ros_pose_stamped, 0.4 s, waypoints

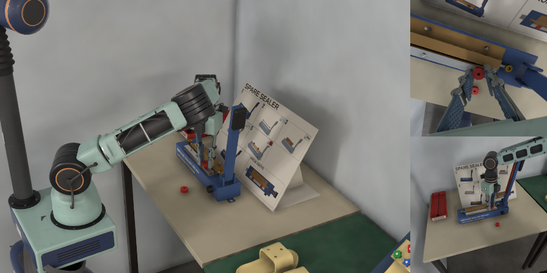R 529 158 892, 1 1 -100, 49 -87 0, 25. Camera -349 -1347 1979, 44 75 -50, 87 -50 0
pose: {position: {x: 0.5290, y: 0.1580, z: 0.8922}, orientation: {x: -0.967, y: -0.255, z: -0.004, w: 0.001}}
gripper: {position: 0.0253}

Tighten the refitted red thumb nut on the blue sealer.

pose: {position: {x: 0.5300, y: 0.1573, z: 0.8932}, orientation: {x: -0.983, y: 0.181, z: -0.004, w: 0.000}}
gripper: {position: 0.0000}
